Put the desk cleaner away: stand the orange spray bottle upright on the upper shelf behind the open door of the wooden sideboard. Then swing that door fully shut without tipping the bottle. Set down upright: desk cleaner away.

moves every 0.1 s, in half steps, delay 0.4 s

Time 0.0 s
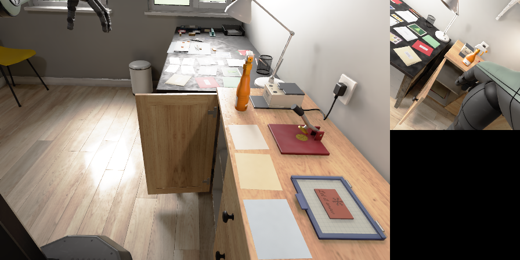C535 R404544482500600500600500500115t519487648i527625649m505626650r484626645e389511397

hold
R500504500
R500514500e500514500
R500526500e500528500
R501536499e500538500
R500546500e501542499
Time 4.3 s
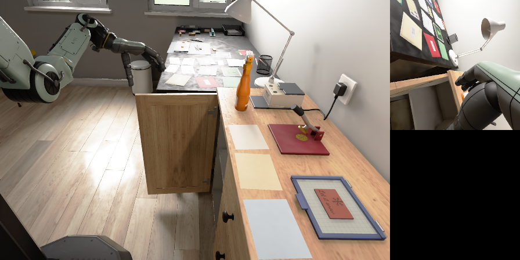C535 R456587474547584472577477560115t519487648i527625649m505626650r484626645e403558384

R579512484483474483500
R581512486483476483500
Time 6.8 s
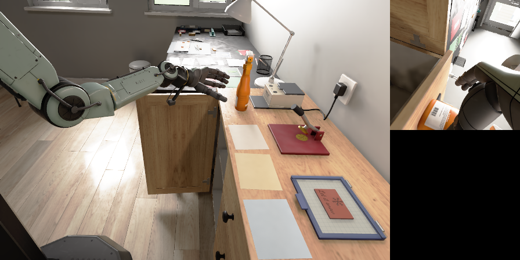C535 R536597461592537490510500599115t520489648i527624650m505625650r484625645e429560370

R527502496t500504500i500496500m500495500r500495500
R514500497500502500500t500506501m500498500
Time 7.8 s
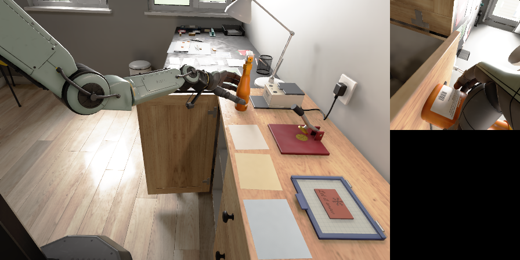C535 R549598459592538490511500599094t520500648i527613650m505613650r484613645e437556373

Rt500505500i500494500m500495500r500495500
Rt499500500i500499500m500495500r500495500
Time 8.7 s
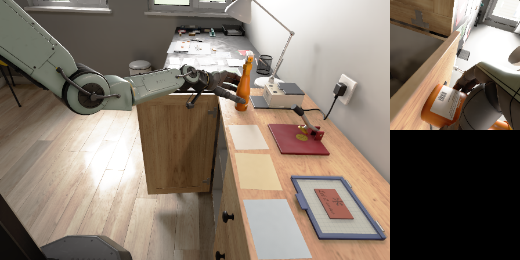C535 R549598459592538490511500599075t520509649i527603650m505603650r484601645e437556373

hold
R500486500
R497472500
R487462498501498499500
R473460495501496499500
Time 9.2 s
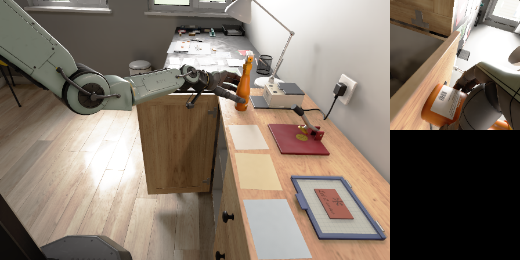C535 R549598459592538490511500599074t520510649i527603650m505603650r484601645e437556373

R458472491500494500500
R442484489500492500500
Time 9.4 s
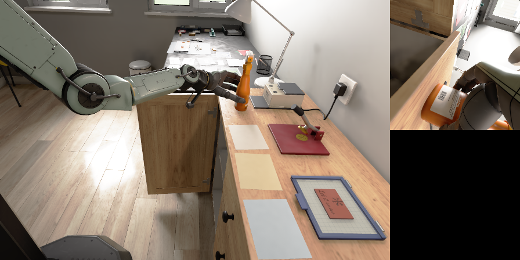C535 R549598459592538489511501599074t521510649i528603650m505603650r484601646e437556373

R424496485500492497500t498528497
R408498483500490497500
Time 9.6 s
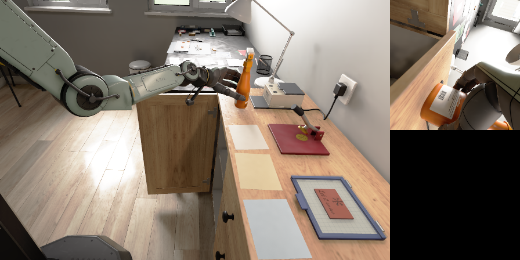C535 R548593459592538491510500599074t522510649i528603650m505603650r484601646e434558371

R401498482500488500500
R404498482500490500500
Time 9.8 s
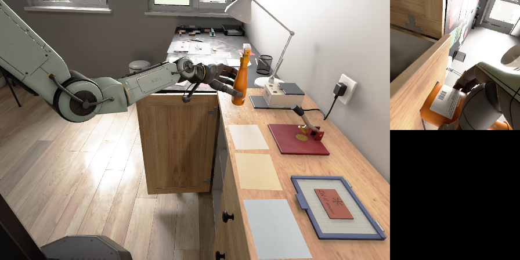C535 R544591458592538492508500600074t522510649i528603650m505603650r484601646e432559369

R415500485500490500500t497528497m501492499
R429500488500492500500
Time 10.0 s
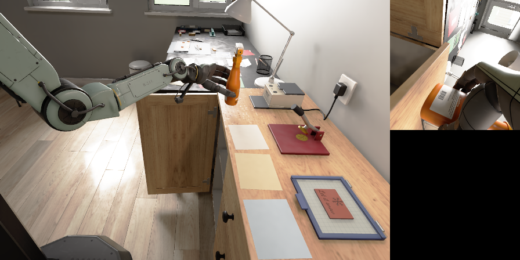C535 R536591457592538496505500600074t522510649i528603650m505603650r484601646e427563364

R451498489500494497500
R469498494
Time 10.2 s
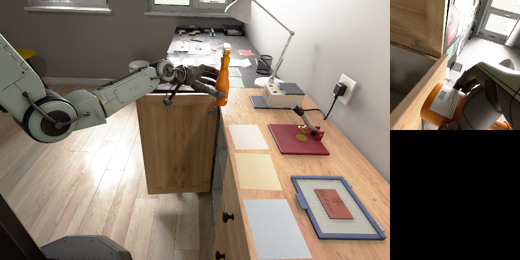C535 R525591455592538500500500600074t522510649i528603650m505603650r484601646e420566358

R486498497
R494498500
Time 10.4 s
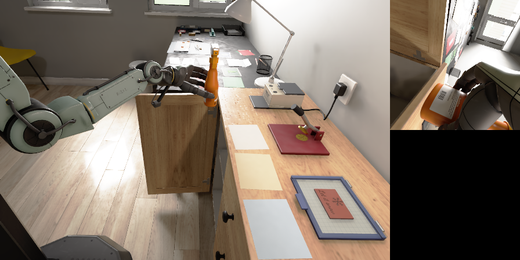C535 R515591454592539504496500600074t522510649i528603650m505603650r484601646e414568352

hold
hold
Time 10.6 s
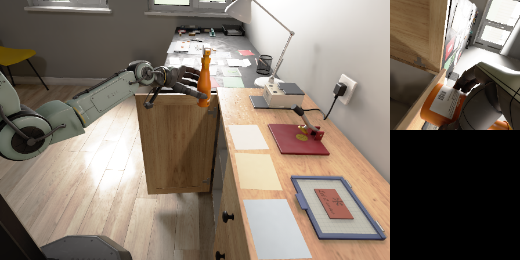C535 R508591452592538506493500600074t521510649i528603650m506603650r484601646e410569348

Rt496528497r501496500
R499500499
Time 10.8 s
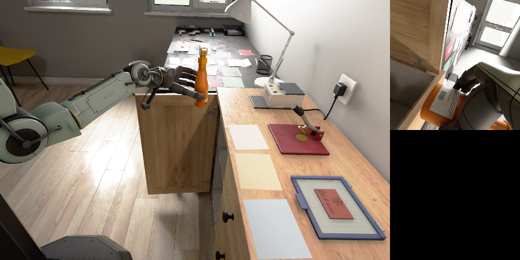C535 R507591452592538506493500600074t521510649i528603650m506603650r484601646e410569348

R499508499e500512500
R500516500e500522500
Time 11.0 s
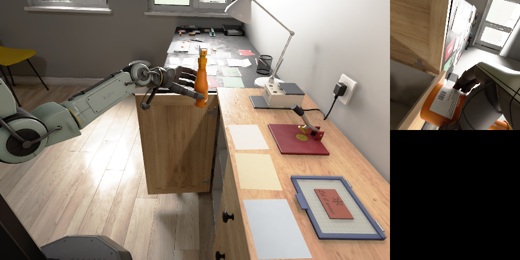C535 R507591452592538506493500600074t521510649i528603650m506603650r484601646e410569348

R500522500e500528500
R500528500e500532500
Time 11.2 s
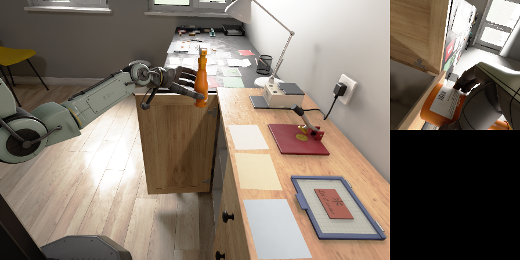C535 R507591452592538506493500600074t520510649i528603650m506603650r484601646e410569348

R499536499e500538500
R499542499e499540499
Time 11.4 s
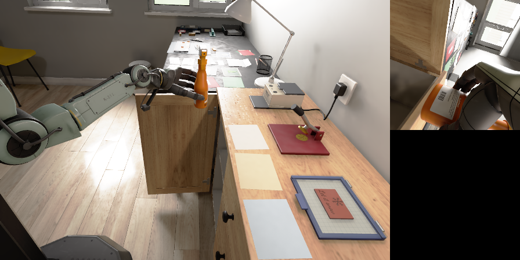C535 R507594452592538506493500600074t520510649i528603650m506603650r484601646e410572348

R499548499e499540499
R499542499e500540500
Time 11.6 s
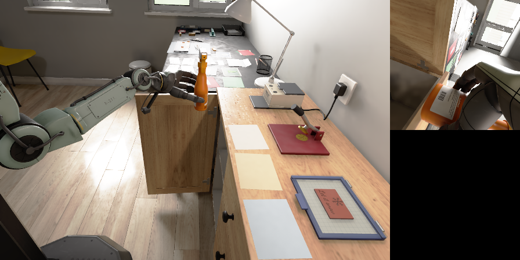C535 R507597452592538506493500600074t520510649i528603650m506603650r484601646e410575348

R499538499e500540500
R500536500e500540500
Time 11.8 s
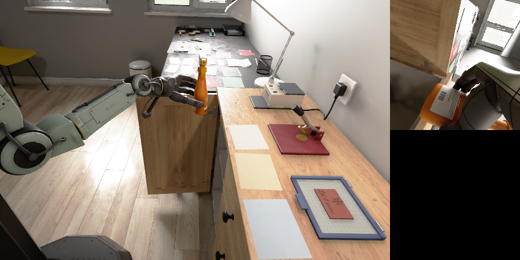C535 R507602452592538506493500600074t520510649i528603650m506603650r484601646e410580348

R500538500e500540500
R499538501t499528497i498484499r501496499e500540500
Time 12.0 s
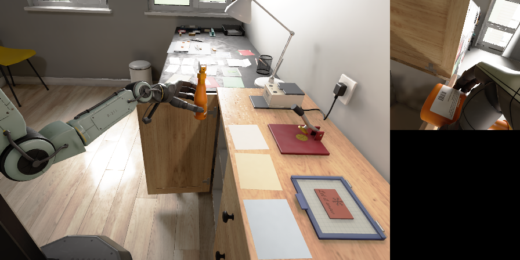C535 R507607452592538506493500600074t520510649i528603650m506603650r484601646e409582348

R497536500e500540500
R499536499e500540500
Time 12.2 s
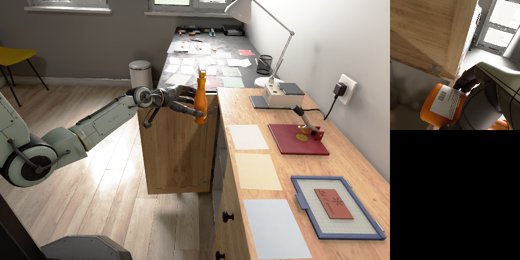C535 R507611452592538506493500600074t520510649i528603650m506603650r484601646e409586348

R499536499e500540500
R499538499e500540500
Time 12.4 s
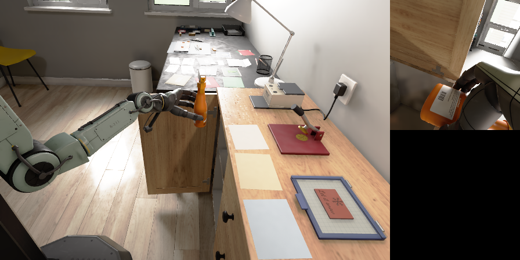C535 R508616452592538506493500600074t520510649i528603650m506603650r484601646e410591348

R499538499e500540500
R500536500e500540500
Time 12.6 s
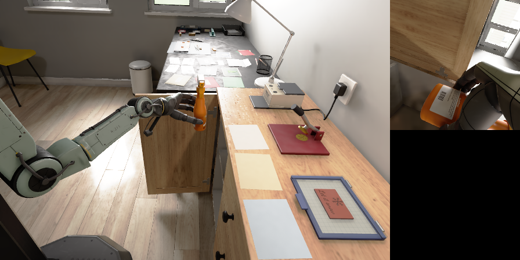C535 R507621452592538506493500600074t520510649i527603650m506603650r484601645e410597348

R500534500e500540500
R499538499e500540500
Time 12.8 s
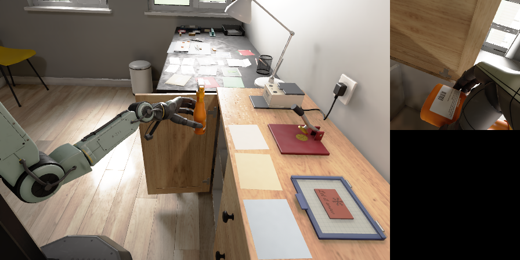C535 R507624452592538506493500600074t520510649i527603650m506603650r484601645e409600348

R499538499e500540500
R497536500e500540500
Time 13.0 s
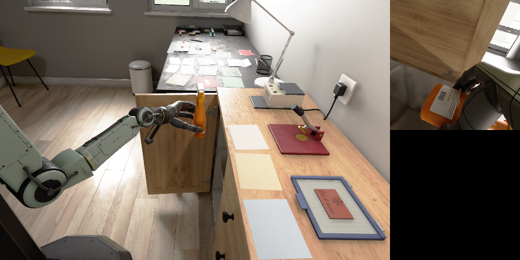C535 R507629452592538506493500600074t520510649i527603650m506603650r484601645e409604348

R499534501e500540500
R500538500e500540500
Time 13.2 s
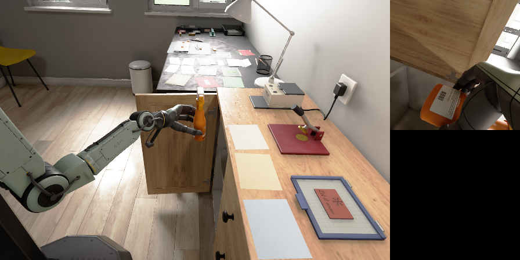C535 R507634452592538506493500600074t520510649i527603650m506603650r484601645e409611348

R500536500e500540500
R499538499e500540500
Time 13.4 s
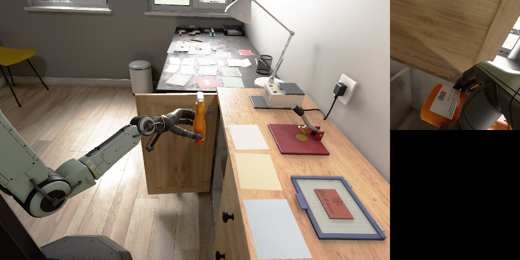C535 R507639452592538506493500600074t520510649i527603650m506603650r484601645e409615348

R499538499e500540500
R499536499e500540500
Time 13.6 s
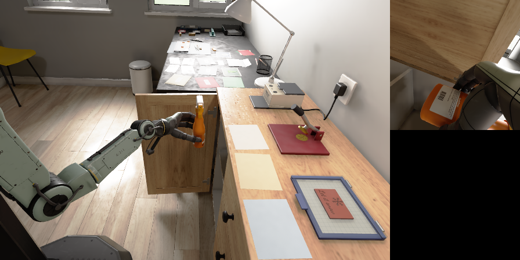C535 R507643452592538506493500600074t520510649i527603650m506603650r484601645e410620348

R500534500e500540500
R499538501e500540500
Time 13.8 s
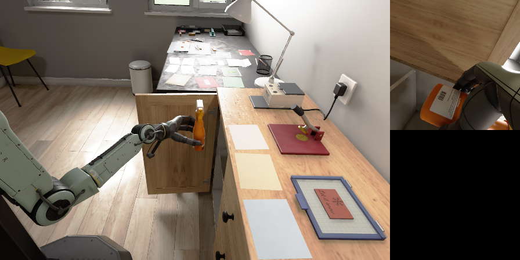C535 R507648452592538506493500600074t520510649i527603650m506603650r484601645e410624348

R500538500e500540500
R499536499e500540500
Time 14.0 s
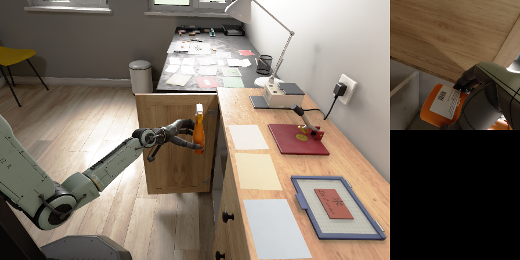C535 R507652452592538506493500600074t520510649i527603650m506603650r484601645e409629348

R499536499e500540500
R497536500e500540500
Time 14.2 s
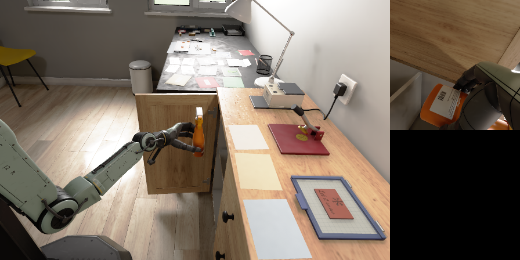C535 R507657452592538506493500600074t520510649i527603650m506603650r484601645e410633348

R499536501e500540500
R500536500e500540500
